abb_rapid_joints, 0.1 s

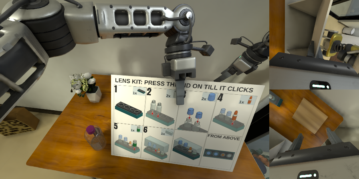R joints 83 59 -79 71 -84 77 -35, 555 -384 187, 25 24 -94, 71 -71 0, 80. L joints 102 -3 -97 71 -44 87 -19, 336 -117 257, -50 -15 -85, -86 6 50, 3. Torso joints 381. Base. Camera 122 4 507, 71 4 -70, 6 -100 0
T_ROB_R: MoveAbsJ [83.0,59.4,-79.2,70.8,-83.7,76.6,-35.1], vmax, fine, tool0;
T_ROB_R: g_MoveTo 79.7;
T_ROB_L: MoveAbsJ [102.3,-3.2,-96.8,71.4,-44.3,87.2,-19.1], vmax, fine, tool0;
T_ROB_L: g_MoveTo 2.9;
Set_torso [381.2];
Set_base [0.0,0.0,0.0];

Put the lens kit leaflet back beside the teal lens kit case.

T_ROB_L: MoveAbsJ [100.3,-4.3,-98.1,70.9,-45.9,86.0,-20.2], vmax, fine, tool0;
T_ROB_L: g_MoveTo 0.0;
